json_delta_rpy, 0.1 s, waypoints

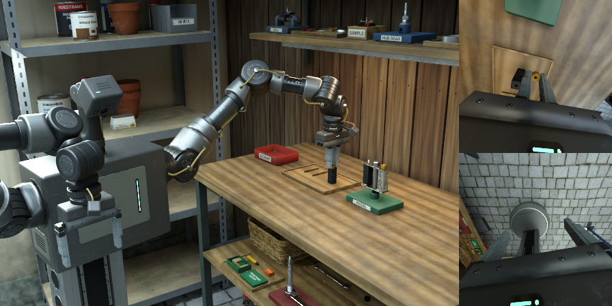R 351 -164 155, 0 0 -100, 0 -100 0, 110. L 262 769 101, 0 0 -100, -18 -98 0, 16. Base. Camera 1298 -552 679, -73 61 -30, 65 76 -4

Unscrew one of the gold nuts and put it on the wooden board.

{"right": {"position": {"x": -0.1, "y": -0.9, "z": 0.4}}, "left": {"position": {"x": -3.3, "y": 0.5, "z": -41.7}, "rotation": {"roll": -0.1, "pitch": -0.1, "yaw": 1.1}, "grip": 0.00}}
